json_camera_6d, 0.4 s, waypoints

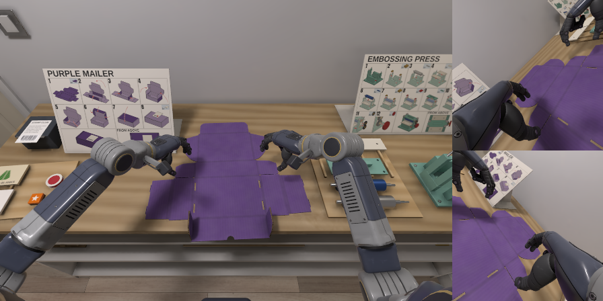R 146 22 703, -19 54 82, -52 -77 38, 66, tips 15 6 125, 23 87 126, 6 87 125, -10 40 66, -21 39 60. L -144 34 696, 18 53 83, -43 80 -41, 66, tips 15 -6 125, 23 -87 126, 6 -88 126, -10 -40 66, -21 -39 60. Base. Head 0 50. Camera 657, 0 -64 -77
{"right": {"position": [0.146, 0.022, 0.703], "rotation": [-0.834, 0.349, -0.428, -0.517, -0.766, 0.382], "gripper": 0.066, "thumb": [0.015, 0.006, 0.125], "index": [0.023, 0.087, 0.126], "middle": [0.006, 0.087, 0.125], "ring": [-0.010, 0.040, 0.066], "little": [-0.021, 0.039, 0.060]}, "left": {"position": [-0.144, 0.034, 0.696], "rotation": [0.884, 0.284, -0.371, -0.431, 0.802, -0.413], "gripper": 0.066, "thumb": [0.015, -0.006, 0.125], "index": [0.023, -0.087, 0.126], "middle": [0.006, -0.088, 0.126], "ring": [-0.010, -0.040, 0.066], "little": [-0.021, -0.039, 0.060]}, "base": [0.000, 0.000, 0.000], "head": [0.000, 0.871]}

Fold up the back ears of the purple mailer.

{"right": {"position": [0.183, -0.007, 0.756], "rotation": [-0.971, 0.150, -0.185, -0.220, -0.863, 0.454], "gripper": 0.067, "thumb": [0.015, 0.006, 0.125], "index": [0.023, 0.087, 0.126], "middle": [0.006, 0.088, 0.125], "ring": [-0.010, 0.040, 0.066], "little": [-0.022, 0.038, 0.059]}, "left": {"position": [-0.185, 0.008, 0.747], "rotation": [0.990, 0.076, -0.117, -0.122, 0.875, -0.469], "gripper": 0.066, "thumb": [0.015, -0.006, 0.125], "index": [0.023, -0.087, 0.126], "middle": [0.006, -0.088, 0.126], "ring": [-0.010, -0.040, 0.066], "little": [-0.021, -0.039, 0.059]}, "base": [0.000, 0.000, 0.000], "head": [0.000, 0.871]}
